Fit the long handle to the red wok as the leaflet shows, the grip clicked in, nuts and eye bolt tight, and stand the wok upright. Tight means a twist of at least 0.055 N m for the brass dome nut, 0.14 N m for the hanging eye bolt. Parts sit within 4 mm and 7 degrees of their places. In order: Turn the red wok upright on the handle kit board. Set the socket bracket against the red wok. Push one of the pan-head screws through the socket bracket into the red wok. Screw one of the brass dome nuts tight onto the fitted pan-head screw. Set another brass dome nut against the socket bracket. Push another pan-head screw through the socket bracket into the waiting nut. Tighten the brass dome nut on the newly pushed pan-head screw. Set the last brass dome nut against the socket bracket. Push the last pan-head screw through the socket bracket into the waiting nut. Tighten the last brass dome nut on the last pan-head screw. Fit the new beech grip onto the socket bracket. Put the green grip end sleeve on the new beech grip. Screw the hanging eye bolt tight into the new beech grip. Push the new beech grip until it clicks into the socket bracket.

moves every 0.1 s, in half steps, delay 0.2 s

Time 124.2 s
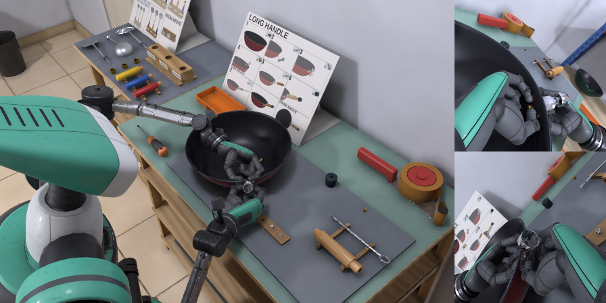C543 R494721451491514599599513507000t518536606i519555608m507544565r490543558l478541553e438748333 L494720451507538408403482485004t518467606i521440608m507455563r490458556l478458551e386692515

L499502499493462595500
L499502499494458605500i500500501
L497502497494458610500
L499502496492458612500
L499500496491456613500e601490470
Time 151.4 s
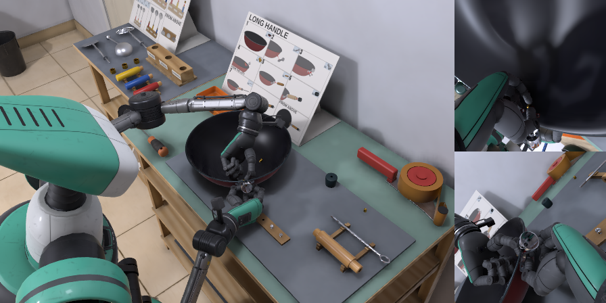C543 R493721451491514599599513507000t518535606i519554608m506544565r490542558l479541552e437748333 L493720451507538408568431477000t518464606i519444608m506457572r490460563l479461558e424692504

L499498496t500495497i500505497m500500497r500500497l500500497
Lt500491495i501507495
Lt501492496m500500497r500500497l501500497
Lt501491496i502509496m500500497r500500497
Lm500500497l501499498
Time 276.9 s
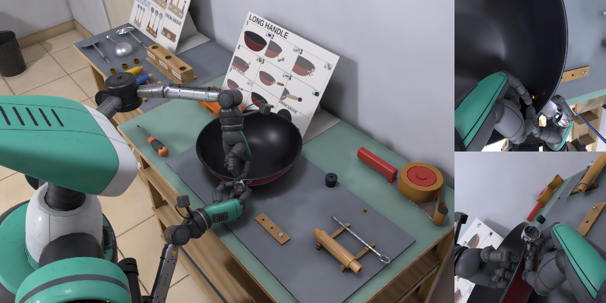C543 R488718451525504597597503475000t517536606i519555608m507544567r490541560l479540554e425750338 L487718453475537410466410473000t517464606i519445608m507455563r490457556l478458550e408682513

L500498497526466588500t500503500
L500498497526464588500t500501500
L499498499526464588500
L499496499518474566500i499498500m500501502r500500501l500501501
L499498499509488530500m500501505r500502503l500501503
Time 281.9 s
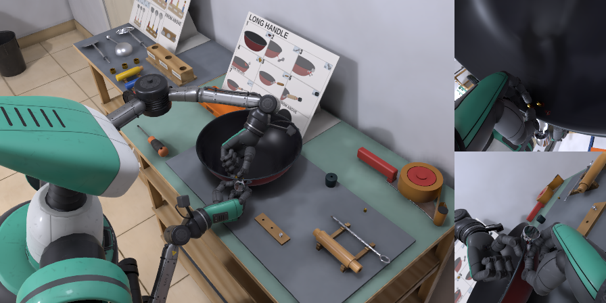C543 R488718451525504597597503475000t518536606i519555609m506544567r490542560l478540555e425751339 L487717452475537411564437456003t517466606i519441608m506455562r489458556l478458551e432677500

hold
hold
Rt500502499m500500501 Lt500495501i500504501m500501512r501502510l501503509
L497500500
Lt500496500i500502500
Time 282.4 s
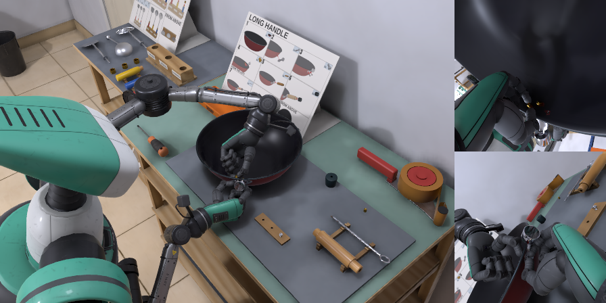C543 R488718451525504597597503475000t518536606i519555609m506544567r490542560l478540555e426751339 L487717452475537411564437456003t517466606i518441607m506455562r489458556l478458551e432677500

Lt500501499i500502499l500500502
Lt501498497i501505497m500500499r500500499l500499499
Lt501494495i502509495m500500497r500500497l501500497
Lt501492495i502509495l501500497
Lt501491496m500500497r500500497l501500497
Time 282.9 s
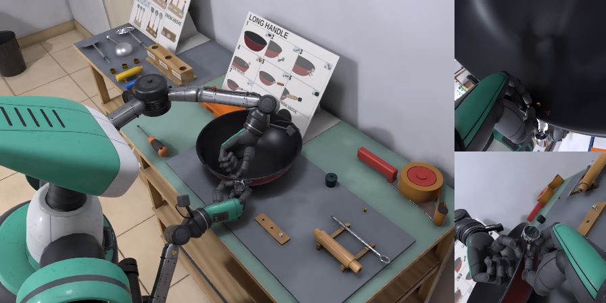C543 R488718451525504597597503475000t518536606i519555609m506544568r490542560l478540555e426751339 L487717452475537411564437456000t517464606i518444608m506457574r490460566l479461560e432677500

Lt501490495m500500497r500500497l501500497
Rt500503499i501496498m500500499r500500499l501500499 Lm500500497
L500500500495508480500m500500497r499500497l500500498
L500502500485522446500
L499502501478534419500m500500497r500499497l500500498
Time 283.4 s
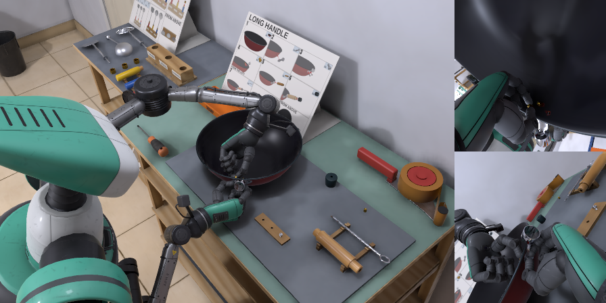C543 R488718451525504597597503475000t517536606i519555608m506544567r490542560l479540554e426751339 L487717452475537411563436456000t517464606i519445607m506456568r491460561l480461555e431677501

Rt501504498r500500499 L499500501476538410500
Rm500501499l500501499 L500500500474538409500m500500497r500499498l500499498e415512541
L500500500474536409500
L500500500481528430500
Rm500500499r500501499 L499500501493514466500t503490495m500499499r500499499l500499499
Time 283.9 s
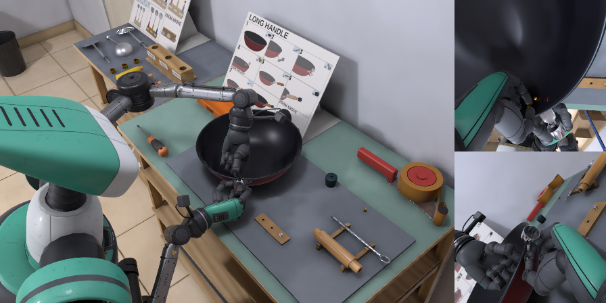C543 R488718452524504597597503475000t517536607i519554608m506544567r490542559l479540554e426751339 L487718452474537411496407463000t517464606i519445607m506456565r490459557l479461552e416680510

hold
Ri500498499 L500500500499498499500
Rt500503498m500500501r500499501l500500501 Li501508496r499498499l500499500
Rm500500502
Rr500499502l500499501 Lt501492496i501506497r500499500
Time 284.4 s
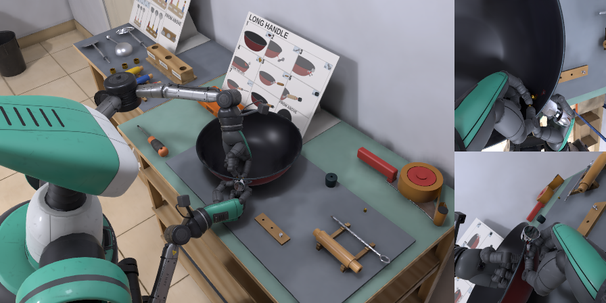C543 R488718451525504597597503475000t517536607i519554608m506544565r490543558l478541553e425750339 L487718453475538411462411473000t518464606i519445608m506456563r490458556l478459551e407682513

Rt501503499 L500498500t500497499i500503499r500501500
L501498501501498504500t500501500i500499500l500501500
L500498500510486534500t500502500r500501500
L497498497518472568500t500503500i500498500
L499498496523464586500t500503500i500497500e582478467
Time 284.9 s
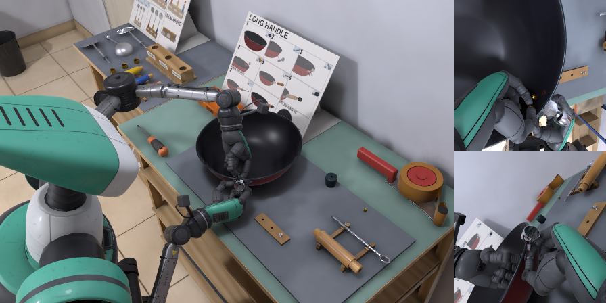C543 R488718452525504597597503475000t517536606i519555608m506544567r490541560l478540554e425750339 L487718453475537410463411473000t518464607i519444608m506455563r490458556l478458551e407682513

L500498497526464591500t500502500
Ri501497498 L499496499526464591500i500497500m500500501r500500501l501500501
L499496499524464587500i499498500m500501505r500502503l501500503
Rt500503498 L499496499517478559500m500500506r500501506l501501503
Rr500500499 L499498499506492524500m500500506l501501506
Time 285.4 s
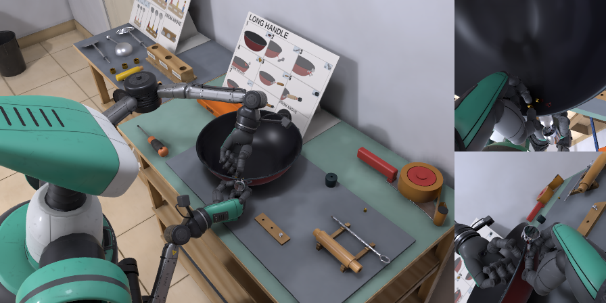C543 R488718451525504597597503475000t517536606i519555608m506544567r490541560l478540554e425751339 L487717452476537410548424456004t518467606i519440608m506456564r490458556l478459551e429678502

L499500499m500500506r500500503
Lm500500502r500500502l500500503
Ri500496498 Lm500500502r500500502l500500502
Rm500500499 Lm500500502r500500502
Rl501501499 Lt500495500i501505500m500500503r500500503l500501502
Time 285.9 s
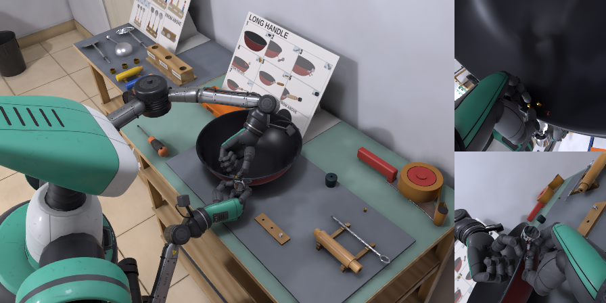C543 R488718452525504597597503475000t517536606i519555608m506544567r490541559l478540554e425751339 L487717452475537411564437456004t518467606i518439608m506456572r490460562l479460558e432678500

hold
Rt501504498r500501499 L501498501i500505500
Lt500502500i500501500
Lt500500498i500503498m500500499r500500499l501500499
Lt501496496i502507495m500500497r500500497l501500497
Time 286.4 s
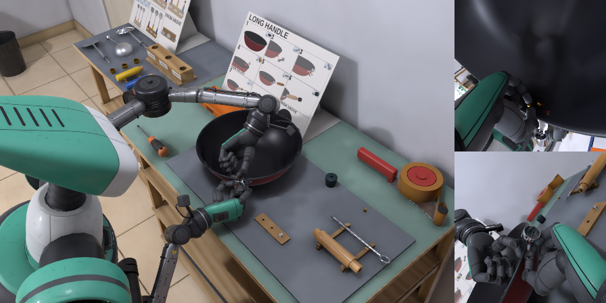C543 R488718452525504597597503475000t517536606i519555608m506544566r490542559l479541553e425751339 L487717452475537411564437456000t517464607i519443609m506456574r490460566l478461560e432678500

Rt500503499i500497499 L499500499495508483500t501492495i502509494
Rm500500501r500499501l500500501 L499502501485522449500i501508496m500500497r500500497l501500497e459494530
R497498500l500499501 L499502501478532422500t501493497m500500497r500500497l501499497
L499500501476536410500t501494497i501506497m500500497
L499500501476536410500t501493497i501507497m500500497r500500497l500500498
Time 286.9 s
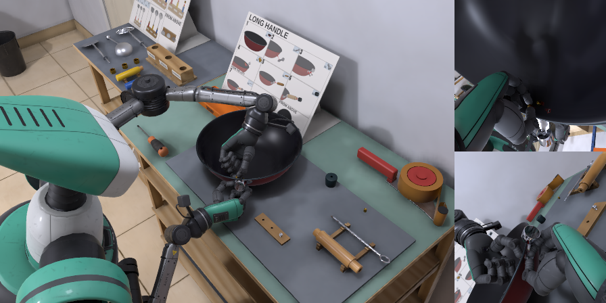C543 R488718451525504597597503475000t517536606i519555608m506544566r490542559l479541553e425751339 L487717452475537410549425455000t517464605i519445607m507456571r490460563l479461557e429678503

L500500500476536410500t501492496i501508496m500500497r500500497l500500498
L500500500481530424500t501491496m500500497l500500498
L500500500490516460500i502508495m500500497r500499498l500499498
Lm500500497
Lt501493496i501507496r499499498l500499499
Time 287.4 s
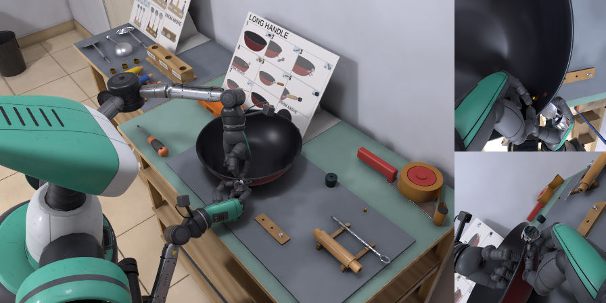C543 R488718452524504597597503475000t517536607i519555609m506544567r490541560l479540554e425750339 L487718453475537411467410472000t518464606i519445608m507456566r491460559l479461553e409682513

L499498499t501496498i500504498m500499498r499499499l500499499
Lt501497499i500503499m500499499
Rt501503498m500500501 L499498501t501499499i501501499
L500498503501498501500t500501500i501500500m500501501r501501501l500501501
L500498500508488529500i501499500e526486492
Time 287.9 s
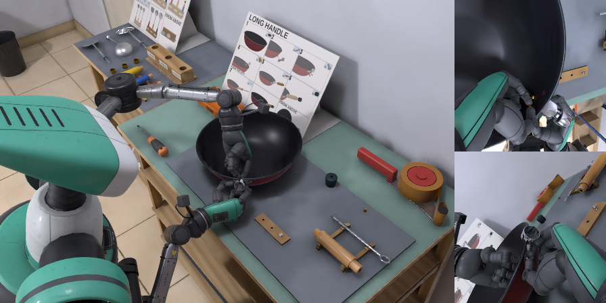C543 R488718451525504597597503475000t517536606i519555609m506544567r490541560l479540554e425750339 L487718453475537411462411474000t517464606i519445608m507455563r490458557l478459551e407682513

Ri501497498 L499498499518474566500t500502500i500498500
L499498496523464586500t500503500i500497500
Rm500500499 L499498496526462591500t500502500
L499498496526464591500
L500496497526466588500t500499500i499498500m500500503r500500502l501500502e578488449
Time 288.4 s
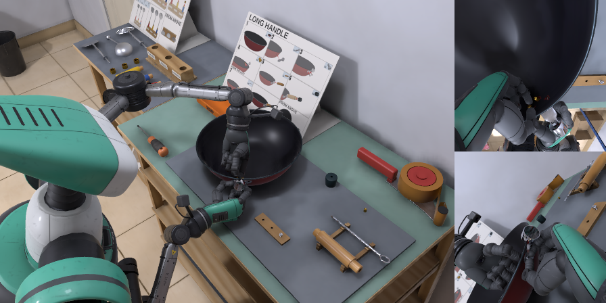C543 R488718451525504597597503475000t517536606i519555609m506544568r490541560l479540554e425750339 L487717453476537410504408461002t517466606i520443608m507456564r491459558l478460552e417679510

L500496497518476563500i499498500m500500504r499500503
Lm500500506r499500504l500501504
Rr500501499l500501499 L497500500m500500505r500500504l500501504
Ri500496498 L497500500500500500500r500500502l500500502
Rt500504498m500500499 Lm500500503r500500502l500500502
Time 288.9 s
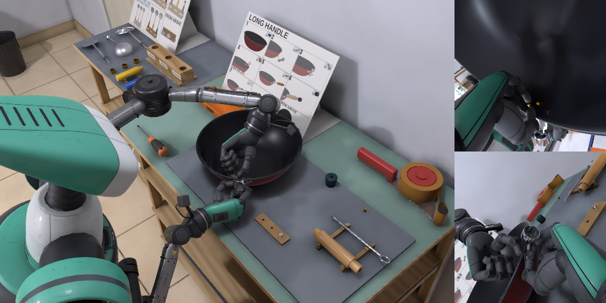C543 R488718451525504597597503475000t517536606i519555609m506544567r490541560l479540554e425750339 L487717452475537411564437456003t517466606i519440608m507456568r490460561l479460555e432677500

Lt500499500i499502500m500500504r500500503l500500503
Lt500496500i500505500
hold
Li500500499
Rt501502499i501497499 Lt500502500i500501499
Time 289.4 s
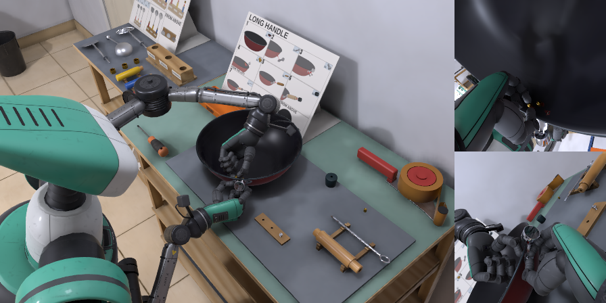C543 R488718451525504597597503475000t517536606i519555609m506544566r490542559l478541553e425750339 L487717452475537411564437456001t517465606i518441608m507457574r490460565l478461560e432677500

Rm500500501l501500501 Lt501498498i501505497m500500498r500500499l501500498
Rr500499501l501499501 Lt501495496i502509496m500500497r500500497
Ri500497498m500500502 Lt501492496i502509496m500500497l501500497
Lm500500497r500500497l501500497
Lm500500497r500500497
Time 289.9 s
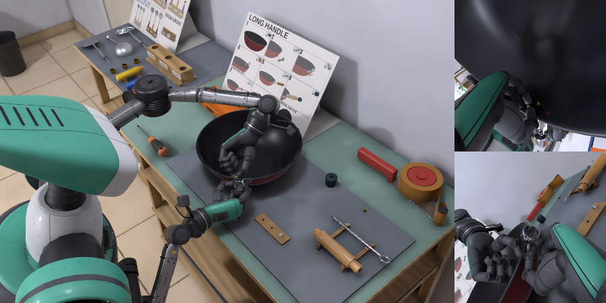C543 R488718451525504597597503475000t517536606i519555609m506544566r490542559l479541554e425750339 L487717452475537411564437456000t518464606i519444607m507456573r490460564l479461559e432677500

Lt501495497i500504498m500500497l500500498
Lt501497498i499503499m500500497r500500497l500500498
L499498499499502499500m500500497l500500498
L500500500491512470500m500500497r499499497l500499498
L500502500482526434500t501496498m500500497l500499498
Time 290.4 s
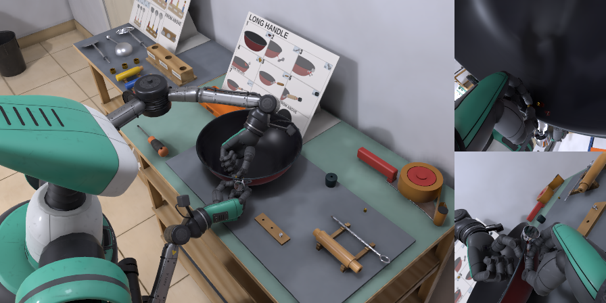C543 R488718452525504597597503475000t517536606i519555609m506544568r491541560l479540554e425750339 L487717452475537411564437456000t517464606i519445607m507456568r491460560l479461555e432677500

L497500500477536414500t501495498i501504498
L497500500476538410500t501494497i501505497m500499498r500499499l500499499
L500502500476536410500t500493497i501506497l500499499e415512541
L500500500477534412500t500492496i501507496r500499499
L500500500483524439500t501491496i502508496r500499499l500499499
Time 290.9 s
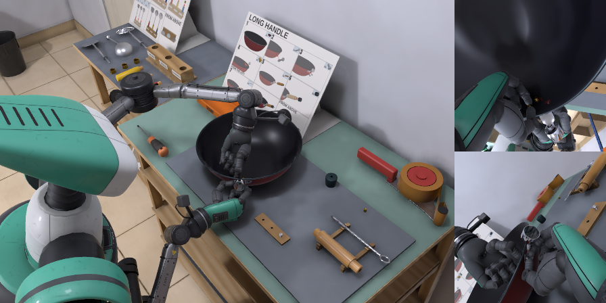C543 R488718452524504597597503475000t517536606i519554608m506544568r491541560l479540554e425750339 L487717453474537411509409460000t518464606i519445608m507456564r490459557l478460552e419680509

L499498501m500500499
L500500500499502496500r500499499
Lt501495497i500505497
Lt501496498i499504498
L499498499t501497498
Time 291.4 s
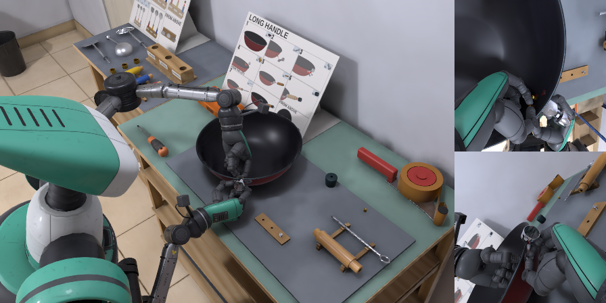C543 R488718452525504597597503475000t517536606i519554608m506544568r491541560l479540554e425751339 L487718453475537411462411474000t517463606i520445608m507455563r490458556l478458551e407682513

L500498500t500498499i500501499
L499498501500498503500t500499500i501500500
L500498500508486529500t500501500i501499500
L499498499518472566500t500502500i501498500
L499498496523466586500t500503500i500497500
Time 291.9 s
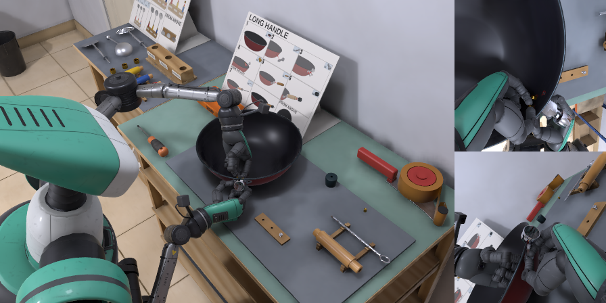C543 R488718452525504597597503475000t518536606i519554608m506544568r491541560l479540554e425751339 L487718453475537411463411473000t517464606i519445608m507455563r490457556l478458551e407682513

L499498496526464591500i500497500e585478459
L499496499526464591500t500501500
L499494499526464588500i500498500m500501503r500501502l500501501
Rt500503499 L500498497517476561500i499498500m500501507r500503503l501502505
L500500497508490526500m500501507r500502506
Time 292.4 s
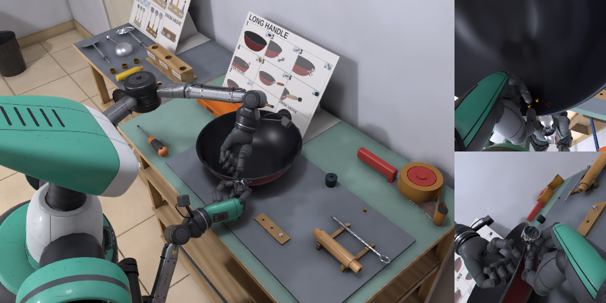C543 R488718451525504597597503475000t518536606i519554608m506544568r491541560l479540554e425750339 L487717453475537410539419456004t517467606i520441608m507455563r490457556l478458551e426678505

Lm500500506
Lm499500504r500500503l500500503
Rm500500499 Li499500500m499500503r500500502
Lm500500503r500500502
Rt500504498r499501499 Lt500497500i500503500m500500502r500500504l501501502
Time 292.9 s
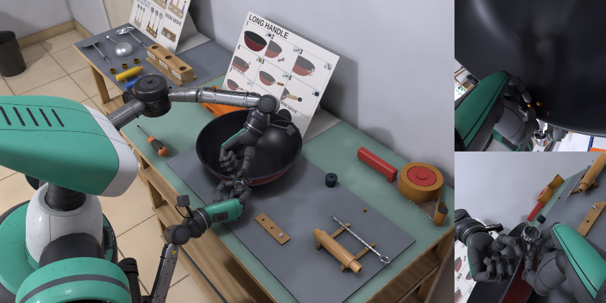C543 R488718451525504597597503475000t518536606i519555608m506544568r491541560l479540554e425750339 L487717452475537411564437456004t517467606i519439608m507457571r490460562l479460556e432678500

Lt500495500i500505500
Rl500501499
Ri501496498m500500499 Li501505500
Lt501502500i501502499
Lt501498498i501505497m500500498r500500498l500500499
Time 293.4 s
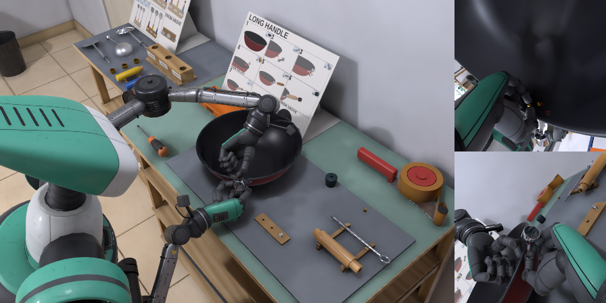C543 R488718451525504597597503475000t517536606i519555608m506544567r490542559l479540554e425750339 L487717452475537411564437456000t517463606i518442608m506457574r490460566l479461559e432678500

Rt500503498i500497498 Lt501494496i501507495m500500497r500500497l500500497
Ri500497499m500500501l500499501 Lt501492495i501507495m500500497
Rr500500501 Lt501491495i501508496m500500497r500500497l501500497
Rm500500502 Lm500500497r500500497l501499498
Rt501503499 Lm500500497r500500497l501499498
